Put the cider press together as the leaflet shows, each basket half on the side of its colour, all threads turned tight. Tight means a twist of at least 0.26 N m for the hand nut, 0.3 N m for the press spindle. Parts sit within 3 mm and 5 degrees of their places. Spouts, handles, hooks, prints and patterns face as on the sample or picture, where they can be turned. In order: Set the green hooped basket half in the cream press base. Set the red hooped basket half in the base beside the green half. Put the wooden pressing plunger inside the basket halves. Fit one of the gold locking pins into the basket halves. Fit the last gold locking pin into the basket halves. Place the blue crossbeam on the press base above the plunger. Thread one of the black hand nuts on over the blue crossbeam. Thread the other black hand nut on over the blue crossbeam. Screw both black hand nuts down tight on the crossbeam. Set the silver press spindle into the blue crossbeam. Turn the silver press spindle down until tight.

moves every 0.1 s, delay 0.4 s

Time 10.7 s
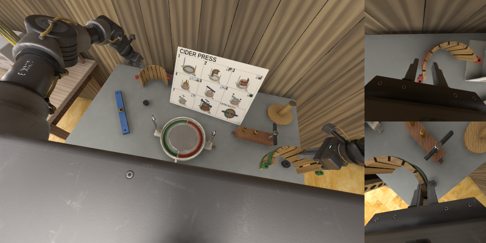C563 R619642286481596520572500570011e660554222 L437653418518593532587500451034e413562339

R500486504500496499500e501498507
R499487504500496500500e501495507
R499487504500496500500e500491506 Le500499500
R498487503500496500500e500488506 Le500498500
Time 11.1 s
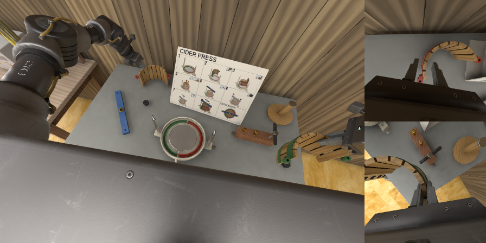C563 R625622293481597516560499580011e660554226 L437653418518593532587500451034e413562339

R499486504500497500500e500486505 Le500499500
R499486504500497501500e500486505 Le500499500
R499485504500496500500e500486506 Le500498500
R497483503499495500500e499483507
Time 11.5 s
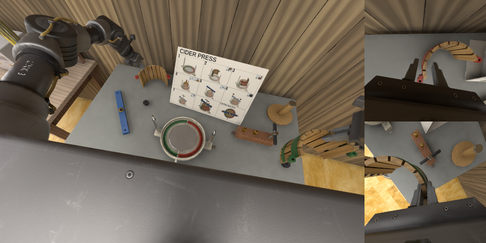C563 R625618295481597515556498583011e660553229 L437653418518593532587500451034e413562340

R495480504499494500500e499481508
R494478505500494500500e498480508
R494478505500494500500e497481509
R494478505499494500500e497479510
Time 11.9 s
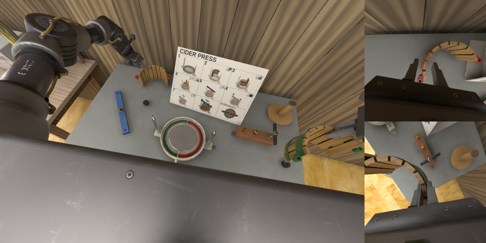C563 R625612296480597513551498586011e660547231 L437653418518593532587500451034e413561340

R488472508499491499500e495472516
R478461513499487499500e490458524
R467458518499485499500e485449530
R457463521499486500500e481453535
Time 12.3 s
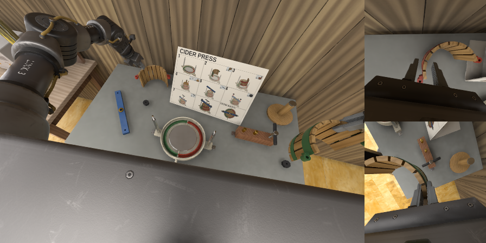C563 R623603298480597511543499590011e660539235 L437653418518593532587500451034e413561340

R450474521499487500500e479462538
R446485520499487501500e477470541
R444493518499488501500e475476544
R443498516500489501500e473482544
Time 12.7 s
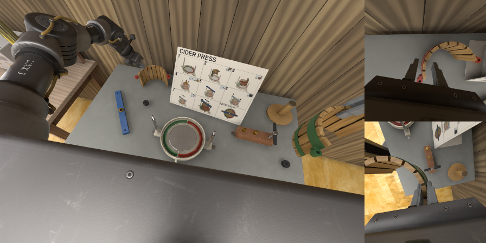C563 R613589304480598506527500596011e656524244 L437653418518593532587500451034e413561340

R441500514500489501500
R439500512500489502500
R438499509499489502500
R439499505499488502500
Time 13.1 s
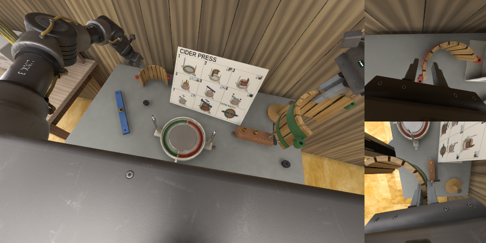C563 R591584311479598501510501600011e646510260 L437653418518593532587500451034e413561340

R439499501499487502500
R439500498500487502500
R439500494500485503500
R441499491499483503500
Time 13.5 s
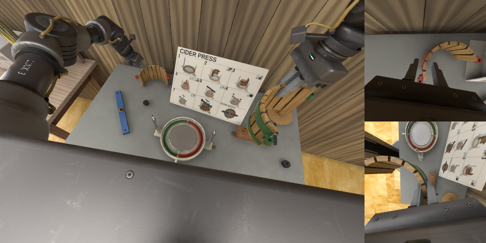C563 R567583316479598497494502600011e633504278 L437653418518593532587500451034e413561340

R445504491499481504500e457499528
R450513495499480504500
R454524502499481504500
R458533511499485504500
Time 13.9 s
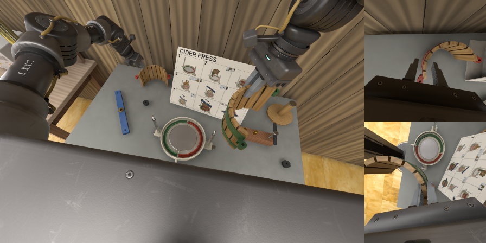C563 R542584314478597492474502597011e617502293 L437653418518593532587500451034e413561340

R462540517499489503500
R465544520500493502500
R467546520500496501500
R469548519
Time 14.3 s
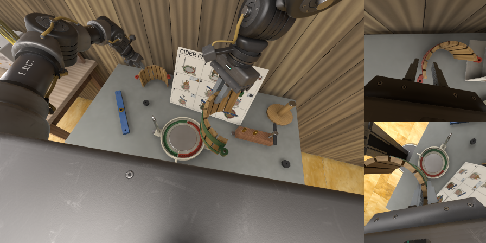C563 R522591313477596485449501586011e599504305 L437653418518593532587500451034e414561340

R472548517e466536516
R473550516e465536513
R473551516
R474552515
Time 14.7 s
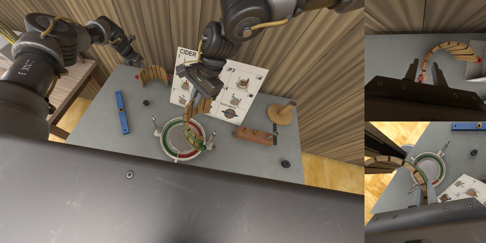C563 R509606320477596482441501581011e582517316 L437653418518593532587500451034e413561339

R476553514
R479552512
R485545509
R492533505
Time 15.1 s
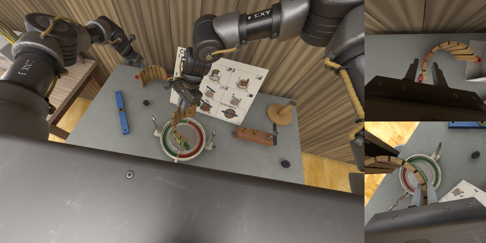C563 R496629327476596482441500581011e568532321 L437653418518593532587500451034e413561340

R498519503
hold
R501501500
hold
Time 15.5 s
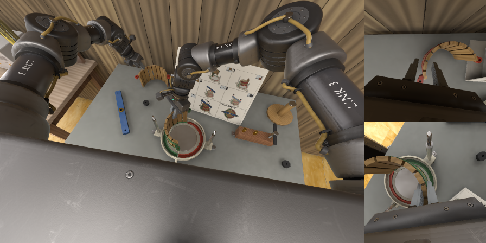C563 R489647331477596482441501581011e555548322 L437653418518593532587500451034e414561339

hold
hold
R500500498 L501502499
R500501497499500501500 L501504499
R500503498 L501506499500500501500
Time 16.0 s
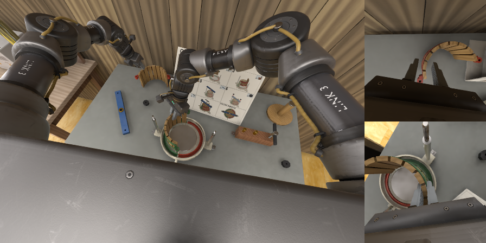C563 R488653332476596483441500581011e553552322 L437653418518593532587500451034e413561340

R500504499 L500505499
R500505500 L500505499
R500505500 L500505499
R500505500 L500505499499501500500
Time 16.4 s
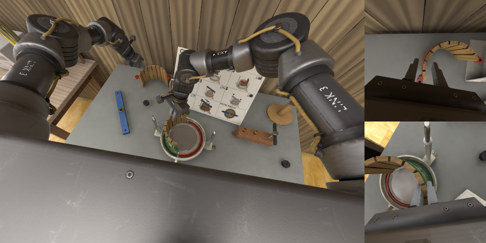C563 R488653331476595482441500581011e553553322 L437654418518593532587500451034e414562340

R500505499 L500505499
R501505499 L500505500500500500500
R501505499 L501505500
R500505500 L501505500
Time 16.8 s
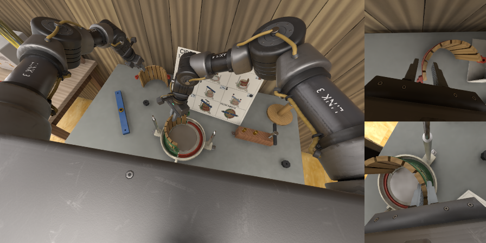C563 R488656331476595482441500581011e553555322 L437657418517593532587501450034e415563340

R500503500 L500505500
L500505500
L500506500
L501507500
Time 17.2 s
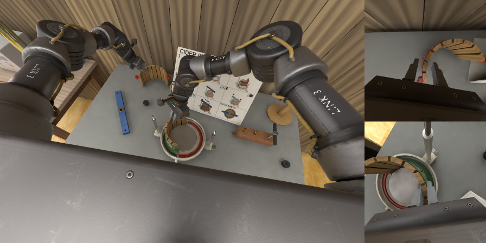C563 R488658331475595482441500581011e553556322 L437659418518593531587500450034e416565340

L500506500
L500506500
L500506500
L500506500
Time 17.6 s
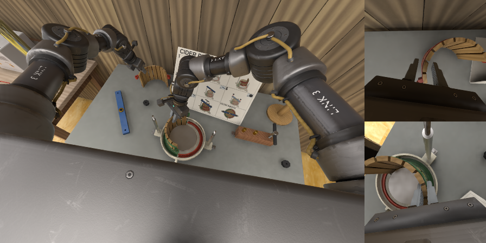C563 R488658331476595482441500581011e552557322 L437661418518593531587500450034e417567340

L500506501
L500506501
hold
L500501500
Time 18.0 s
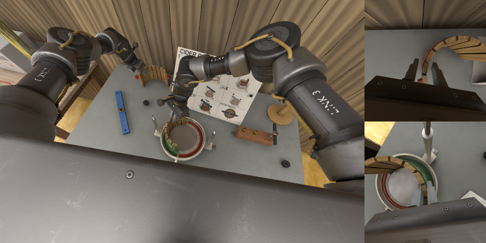C563 R488658331476595482441500581011e552557322 L437664418518593531587500450034e419569340

hold
L500500500500500500466
hold
L500501500
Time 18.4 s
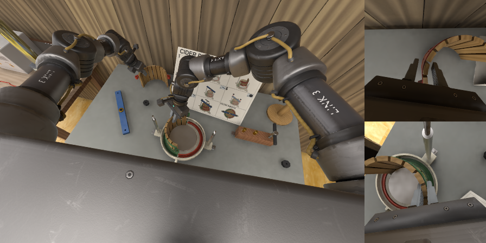C563 R488658331476595482441500581011e552557322 L437665418518593531587500450034e420571339

hold
hold
hold
hold
hold
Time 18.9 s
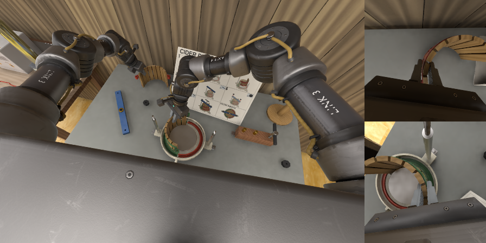C563 R488658331476595482441500581011e552557322 L437666418518593531587500450012e420571339

hold
R501501501
hold
R500502501500501500514 L500499500
L500495500
R500501500 L500488500500501500500
L501478500500502500500
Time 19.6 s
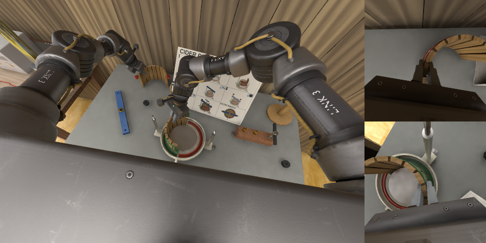C563 R488658331476595482441500581011e552557322 L437666418518593532587501450011e420571339

R501498499 L501468499500504501500
R501493499 L502457498499506501500
R501487499 L504448497499509501500
R500478500 L506444496499511502500
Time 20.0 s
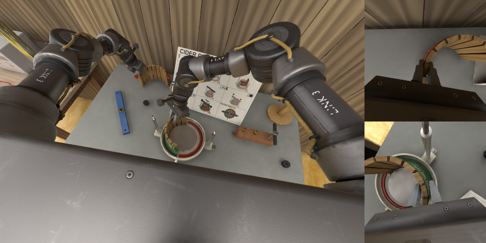C563 R488658332476595483442500582022e552557322 L437665418517594531587501450011e419570339

R503470499500501500500 L509443494499512502500
R519468499500504499500 L513442491498514502500
R538474498500509498537 L517444488498515502500
R552482497500513497500 L525446485498516503500
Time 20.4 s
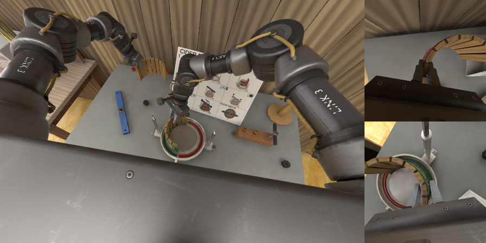C563 R488656331476595483442500582025e553555322 L438648417517594529582502442011e414557340

R559489497500515497500 L531452481498516503500
R561495497501517497500 L539462476497517502500
R560497497501519496500 L543472473497518502500
R558499497500520496500e549492488 L547484470498519501500
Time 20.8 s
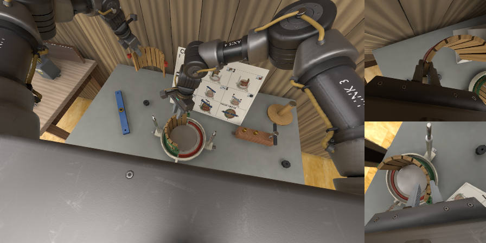C563 R495645331476596484447501585025e563546323 L443626414519595523569504428011e413540340

R556500498501520497500e548495485 L549492469498520501500
R555501499501520497500e547496483 L549497466497520500500
R554501500501520497500 L548499463497520500500
R552500502501520498500 L545498461498520500500
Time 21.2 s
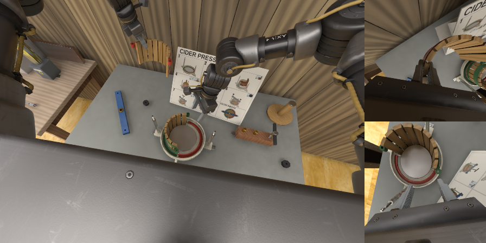C563 R516642331477597490466501594061e585542321 L454611407519597516552504415011e417527339

R550500503501521498500 L542499459498520499500
R548500504502521499500 L539499457497520499500
R547500505502520499500 L536499455497520498500
R547500506502520500500 L534499453498519498500
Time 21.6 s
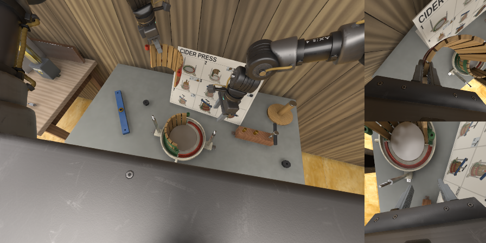C563 R542641330480598499497501600062e605540314 L476608392521598507523502403011e424522339

R548500508502521500500e530498475 L532499450498519498500
R547500508502520500500 L529500448497519498500
R547500509502520500500 L527501447497519497500
R548500511503520501500 L525509448498518496500
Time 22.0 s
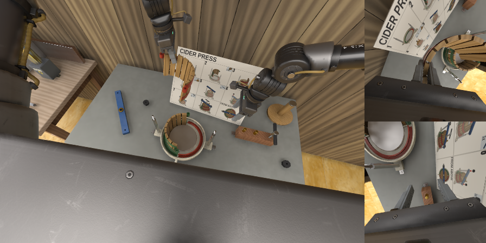C563 R562641332482598506526499596062e621540305 L493608375522598498495499400011e430520339

R549500513503521502500 L524517450498517496500
R550500514503521502500 L521529456498517497500
R550500515503520502500 L518538463498516497500e521524506
R552500517503520503500 L513547471497515496500
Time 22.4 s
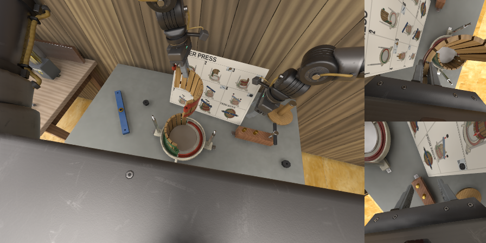C563 R579641335484598513550497587062e633540294 L504608357523597491471498404011e434518338

R554500519503520503500 L509551478497514496500
R555501520503519503500 L506552486498512497500
R556503521503518503500e507505490 L503551490499510497500
R556506519503517503500e504506495 L502544494499508497500
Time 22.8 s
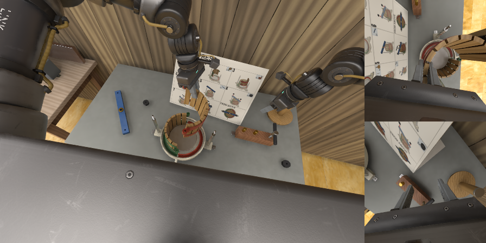C563 R602641342487597522576495565062e642543284 L515619336524596483446499416011e441525341

R552509518503515503500 L499540496498506498500
R543511516503511502500 L499525501499503499500
R532515511502508502500 L499515500
R518514506 L499507499
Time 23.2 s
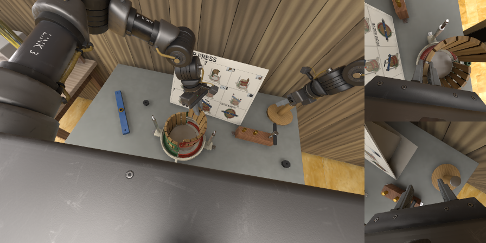C563 R624642350489595529591498542062e646545278 L518639330525594478433501426012e447540343

R507512502501502500500
R500508500
R499503500
hold
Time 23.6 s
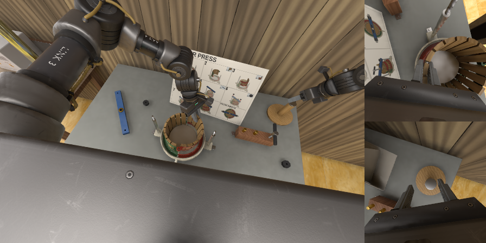C563 R642647356490594534596500527062e646550278 L518652328526593475428501430012e449550342

hold
hold
L500499500498500499500
L500498499496500497500
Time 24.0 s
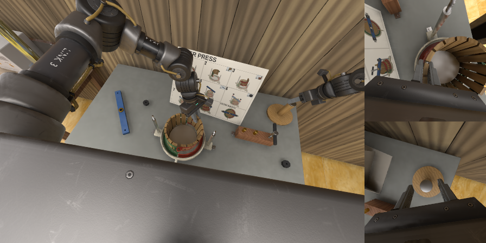C563 R644651357491593535597500525062e645553279 L518653328526593475428501430012e449551343

L500498499494500495500
L500498498493500495500
L500498498493500495500
L501498498495500496500
L500498499497500498500
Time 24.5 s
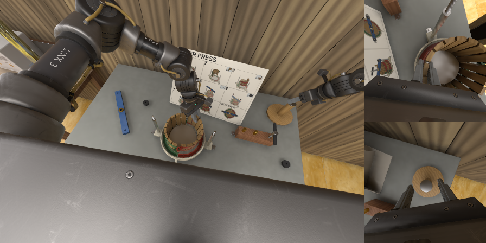C563 R644651357491593535597500525062e645553279 L518653328526593474428501430012e448552343

L500499499
hold
hold
hold
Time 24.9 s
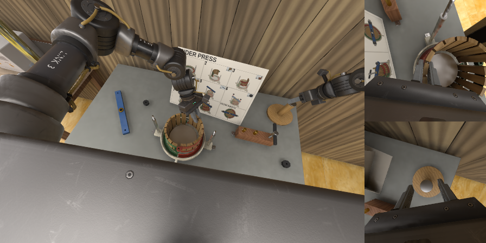C563 R644651357491593535597500525062e645553279 L518652328533588466428500430012e444555343

hold
hold
L499499499
hold
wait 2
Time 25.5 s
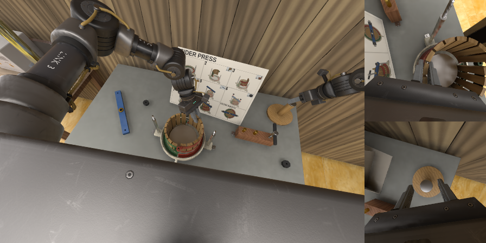C563 R644651357491593535597500525062e645553279 L518652328534587465428500430012e444555343

R500501500 L499499500
R500502500 L497500500
R500503500 L495501501
R500504500 L495502501
R500505500 L497503500
R500506500500499500500 L498505500
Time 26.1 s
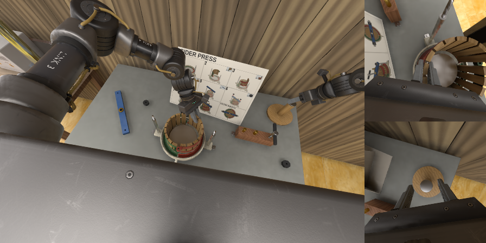C563 R644651357491593535597500525062e645553279 L518652327534587465428500430012e443555343

R500506500 L499505500
R500506500 L500505500
R500506500 L500505499
R500506500 L500505499
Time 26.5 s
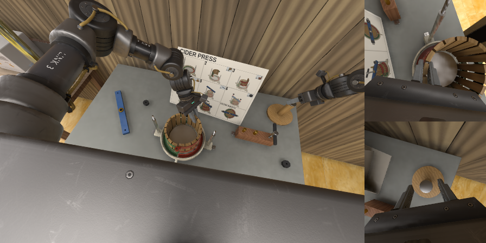C563 R644653357491593535597500525062e645554280 L517653328534587465428500431012e442555343

R500505499 L500505500
R500505499 L500505500
R500506500
R500506500
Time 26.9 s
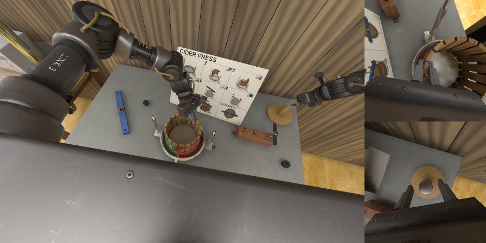C563 R644655357490593534597500526062e644556281 L517656328534587465428500430012e443557343

R500506500
R500506500
R499506500
R500506500
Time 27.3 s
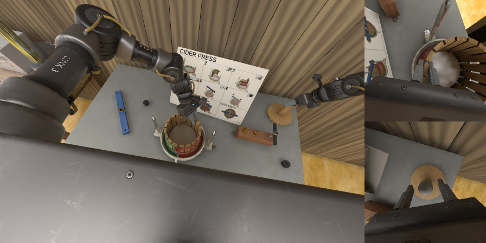C563 R644658357490593534597500526062e644558281 L517658328533588465428500430012e443559343

R500504500
hold
hold
R500499500500500500460
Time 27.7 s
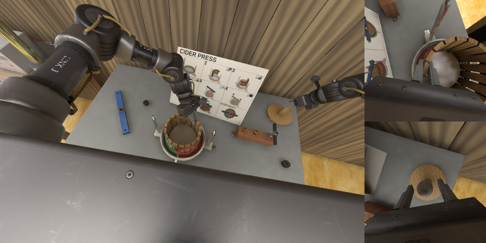C563 R644660357490593535597500526062e643559282 L517658328533588465428500430012e443559343

R500500501500500500460
R500500501500500500460
R500500500500500500460
R500500500500500500460
R500500500500500500490
